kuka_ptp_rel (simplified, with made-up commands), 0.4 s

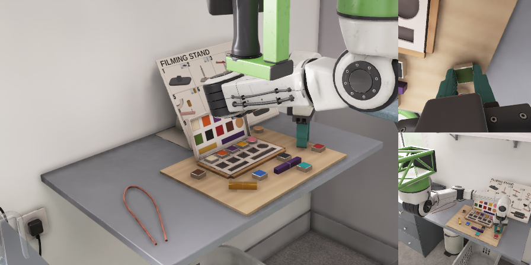R joints -8 72 88 87 -72 -91 -107, 721 -317 28, 0 0 -100, 48 -88 0, 28. Torso joints 374. Base. Camera -84 725 609, 72 -58 -39, -65 -76 -5

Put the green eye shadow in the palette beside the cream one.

PTP_REL {A1 -2.02, A2 1.78, A3 -0.08, A4 2.06, A5 -1.82, A6 -0.77, A7 1.05}
GRIP(24.2)
